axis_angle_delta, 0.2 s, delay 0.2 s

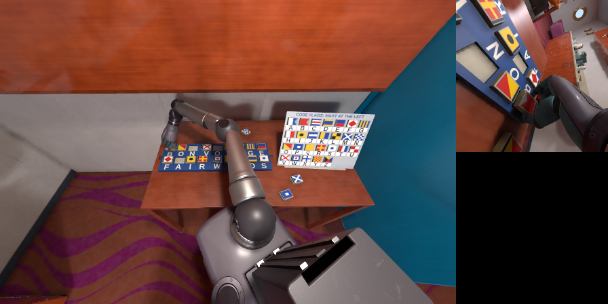R 665 144 45, 22 39 -90, -87 48 -1, 24, tips 15 20 124, 15 72 125, 7 45 63, -10 42 56, -22 42 51. Base. Camera 8 118 747, 52 -29 -81, -48 -88 0

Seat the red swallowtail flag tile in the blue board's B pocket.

position: 0.0 -0.2 -0.9; rotation: -0.94 -0.24 0.22 0.4; gripper: 0.8; thumb: 0.1 1.4 -0.3; index: 0.2 -1.3 -0.3; middle: 0.0 -0.1 0.0; ring: 0.0 0.0 0.0; little: 0.0 0.0 0.0
base: 0.0 0.0 0.0
